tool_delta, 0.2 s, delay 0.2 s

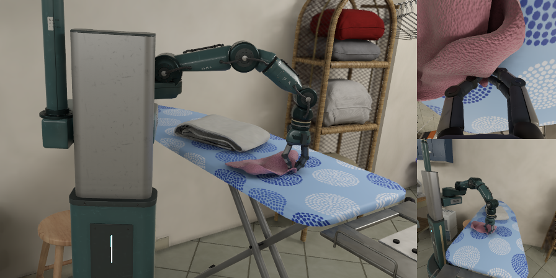R 304 461 1290, -4 100 -1, 97 4 23, 7, tips 0 -13 122, 10 9 123, -10 9 124. Camera 1385, 2 29 96, 100 -6 0

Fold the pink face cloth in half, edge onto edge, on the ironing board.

R487508439501501519493t500501500i500492500m500491500
